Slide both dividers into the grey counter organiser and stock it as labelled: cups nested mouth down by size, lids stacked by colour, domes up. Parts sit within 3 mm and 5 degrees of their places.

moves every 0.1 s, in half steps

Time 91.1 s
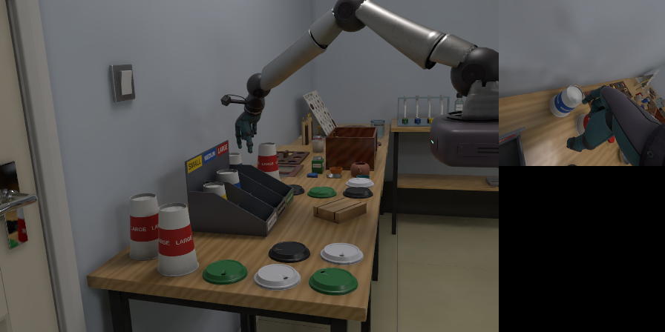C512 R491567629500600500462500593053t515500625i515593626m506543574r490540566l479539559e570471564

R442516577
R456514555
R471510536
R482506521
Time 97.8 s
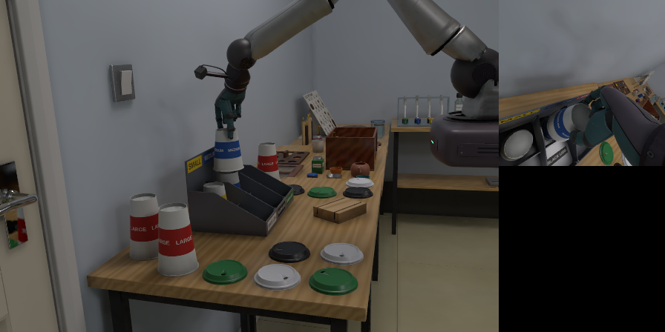C512 R482544563500600500462500593036t515513625i515584626m506543568r490541560l478540555e572448529

hold
hold
hold
R497514501501500498500
R493534501
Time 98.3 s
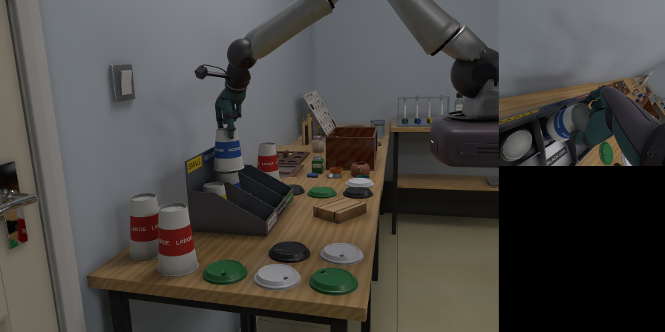C512 R482544563500600500462500593036t515513625i515584626m506543568r490541560l478540555e572448529

R493564501
R496584500503498499500
R500596500
R502598501
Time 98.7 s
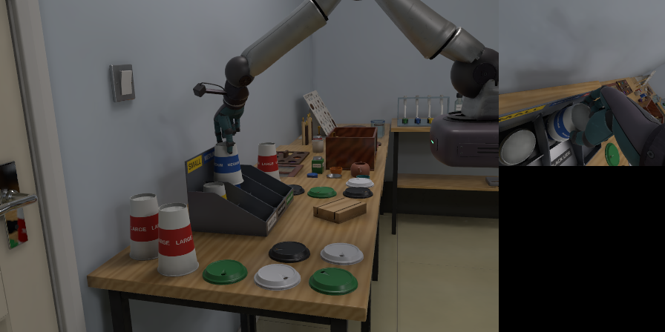C512 R481556563501600501462500592036t515513625i515584626m506543568r490541560l478540555e566454529

R504586502
R504570502
R504550502
R503534499t501503499i500496499
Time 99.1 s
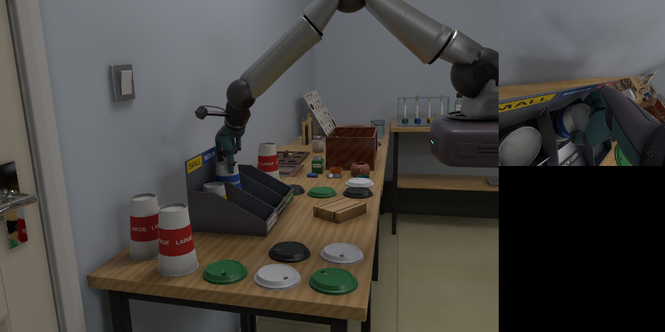C512 R481569563501600501461499592036t515513625i515584626m506543568r490541560l478540555e561460527

R502522501
R502514501
Re496508509
hold
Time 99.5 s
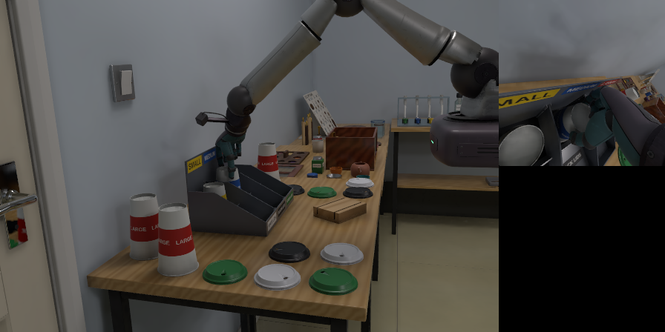C512 R481573563501600501461499592037t515512624i515584625m506543568r490541560l478540555e559462527

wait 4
Rt500503500i500497500
Rt500501500i500499500
Rt500499500i500501500
Rt500497500i500503500
Rt500495500i500505500
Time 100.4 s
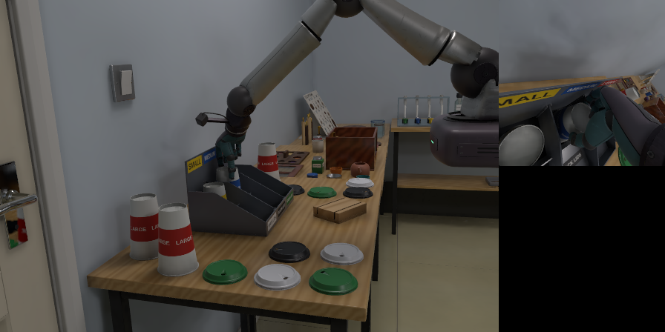C512 R481573563501600501461499592040t515510624i515587625m506543568r490541560l478540555e559462528

Rt500489500i500509500m500500503r500500502l500500502
Rt500491500i500506500m500500504l500499503
Rt500495500m500500505
Rr500500502l501499503
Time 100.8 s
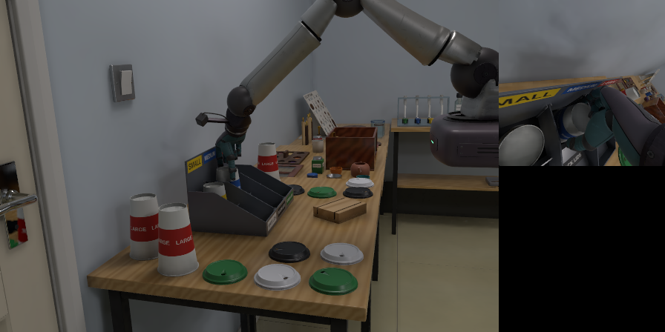C512 R481573563501600501461499592053t515500624i515593625m506543573r490541563l478539558e559462528

hold
Rr500500502
Rr500500502
R502496501
R502480501r500499501
R504460502
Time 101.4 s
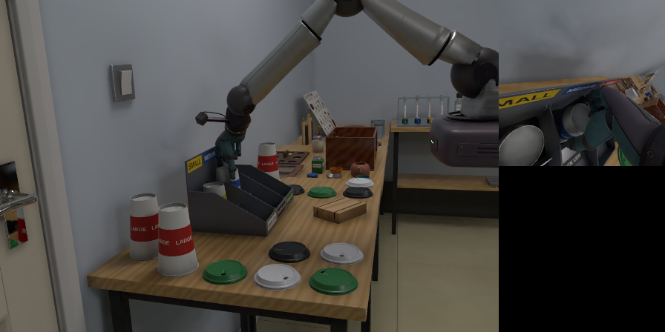C512 R481571563501600501461499592053t515500624i515593625m506543574r490541566l479539560e560462528

R510436511m500500501
R521426522
R536434542497502501500
R550452561
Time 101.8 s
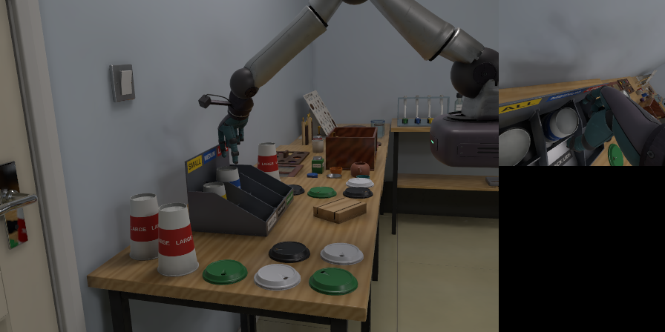C512 R484561567501600501462499592053t515500624i515593625m506543575r490540566l479539560e565455529

R563474584
R573490604
R576500616e534482552
R573504622e531488559
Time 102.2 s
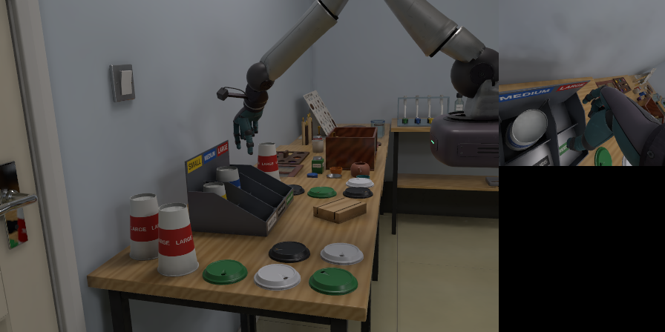C512 R495559583501600500462500593053t515500624i515593625m506543575r490540566l479539560e571450535

R568504628e529496563
R563504630e528502567
R556504631e526510570
R551504634e525516577
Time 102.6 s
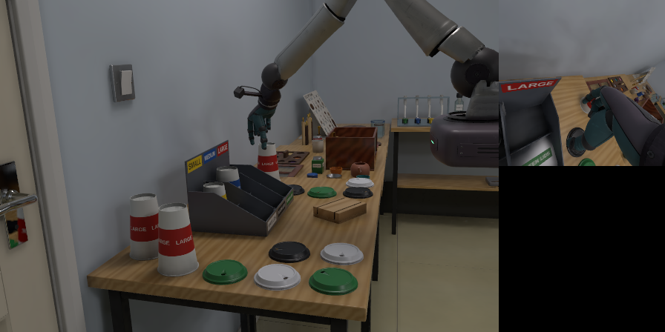C512 R505560604501600500462500593053t515500624i515593625m506543575r490540566l479539560e576449546

R543504637e526524581
R538504639499500502500e528532586
R531506640e528542591
R522506639e528550591
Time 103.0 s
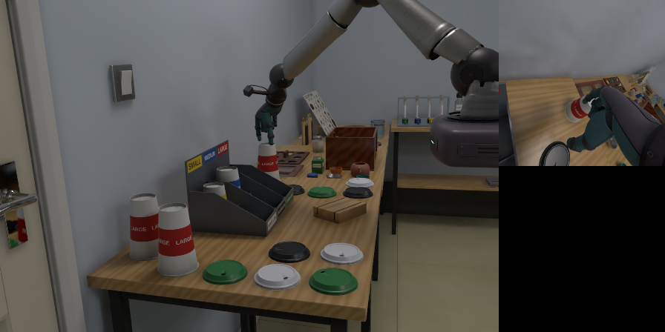C512 R511561627500600499462501592053t515500624i515593625m506543575r490540566l479539560e581454560

R517508630e525558587
R512510619e520562579
R508512591
R506512566
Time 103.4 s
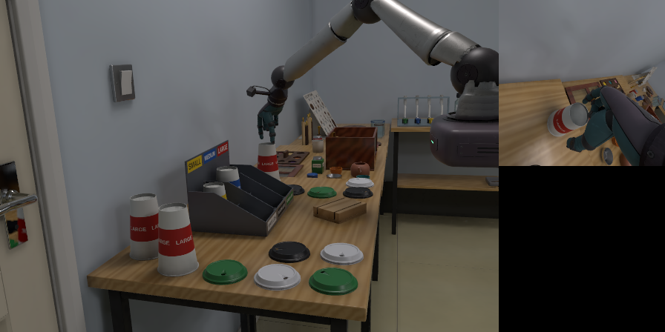C512 R513563645500600499462501593053t515500624i515593625m506543575r490540566l479539560e585463573

R503510538
R501508522
hold
hold
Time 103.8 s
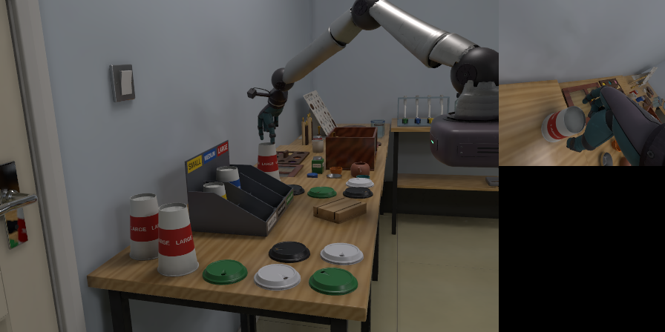C512 R513565649500600499462501593053t515500624i515593625m506543575r490540566l479539560e585467576

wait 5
R500496496
hold
R500498496
hold
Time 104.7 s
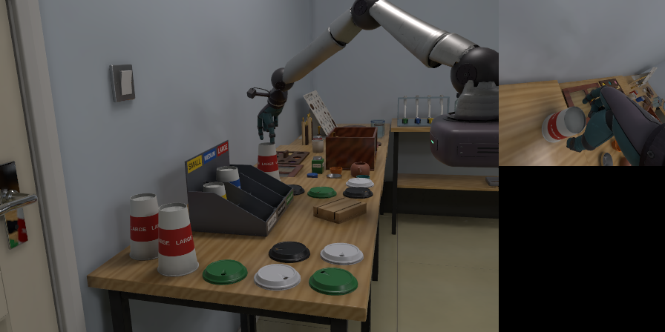C512 R512564649500600500462500593053t515500624i515593625m506543575r490540566l479539560e585467576

hold
R501514498t500506500i500493500
R499528497
R499536497t500506500i500494500
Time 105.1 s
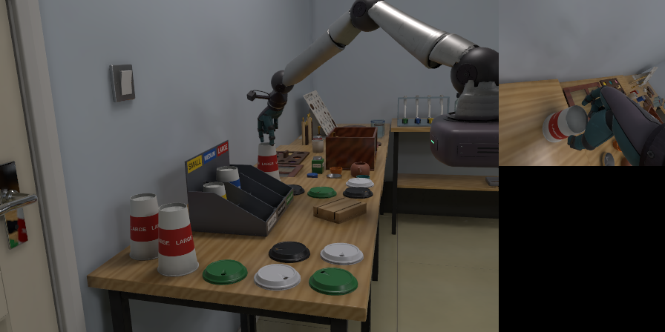C512 R512567649500600500462500593045t515505624i515587625m506543575r490540566l479539560e584468576

R499532497t500505500i500495500
R503524499i500496500m500500499
R503514499t500506500i500493500m500500497r500500498l500500498
R503508499t500502500i500497500m500500499r499500500l500501500
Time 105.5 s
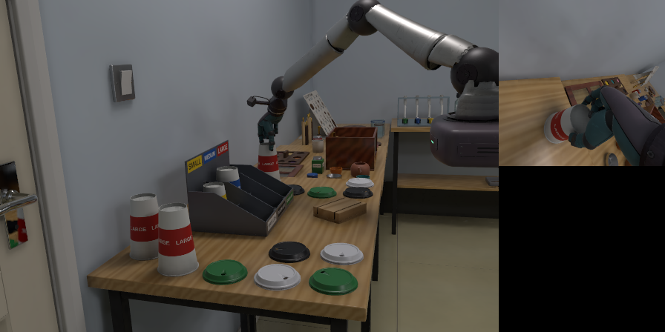C512 R512571649500600500462500593038t515509624i515582625m506543573r490540565l479539559e583471577

Rt500505500i501494500m500500499r500500499l500501499
Ri500495500m500500497r500500497l500501498
hold
R501500498t500503500i500497500l500500498
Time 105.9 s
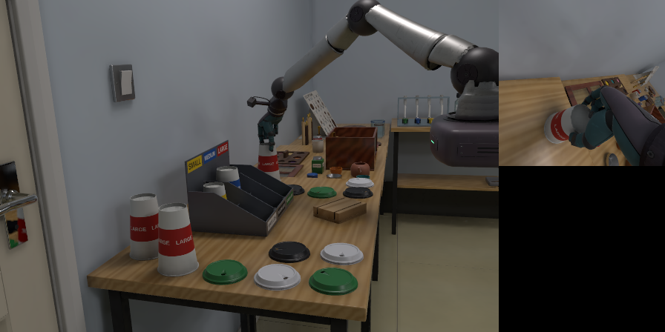C512 R512571649500600500462500593038t515510624i514582625m506543570r490540562l479540557e582471577

Ri501498500r500501499
R502490496t501502500r500501500
R502472496t501501500i500499500m500500501r500500501l501500501
R503452484m500500502
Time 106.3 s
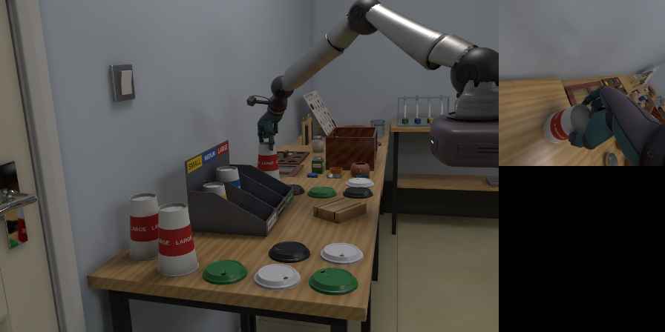C512 R512570649500600500462500593038t515510624i515582625m506543570r490540563l479540557e583470577

R505434463t500501500r500500502
R507424433l500500501
R505420408m500500501e516414437
R502418392i500499500e516414428
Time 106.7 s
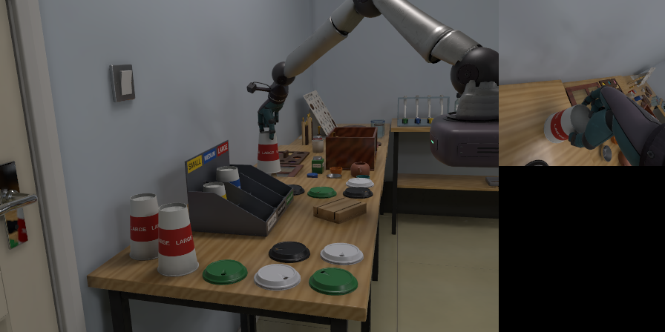C512 R513558638500600500462500593038t515510624i515582625m506543572r490541564l479540558e585459570

R496420385e516420424
R490420384e516428424
R481422385l500499501e514440428
R473430388r500500501e509452434
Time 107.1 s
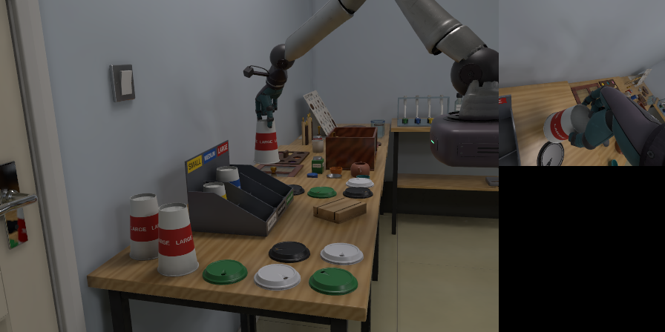C512 R510545620500600500462500593038t515510624i515582625m506543572r490541564l479539558e587447557

R464448388e500466441
R452466390m500500501e486480446
R442478387e475494452
R434490392e466506457
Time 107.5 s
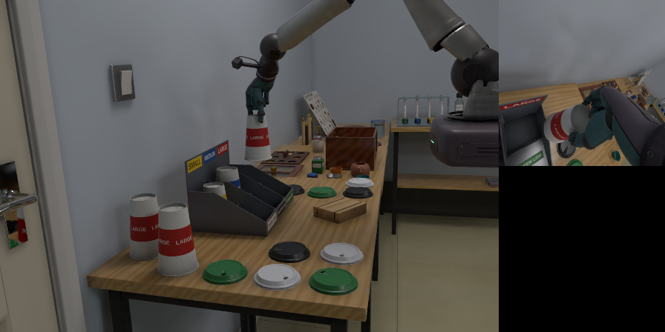C512 R502539602500600500462500593038t515510624i515582625m506543573r490541565l479539559e586442548

R431502402e459516465
R440512422e457520473
R452514444e462520481
R468510464t499501500e473516488
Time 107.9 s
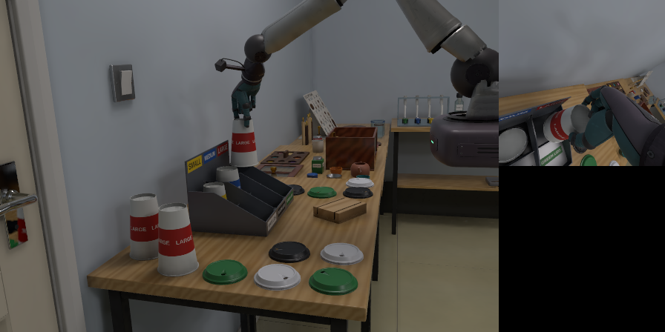C512 R492541589500600500462500593038t515510624i515582625m506543573r490541565l479539559e580445543

R479506478e483512495
hold
R496500494t500501500
hold
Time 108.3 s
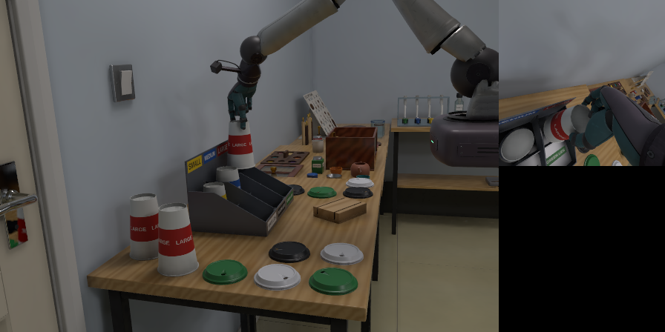C512 R490542587500600500462500593038t515510624i515582625m506543573r490541565l479539559e578446542

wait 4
R502500501
R503500503
Rt501501500
hold
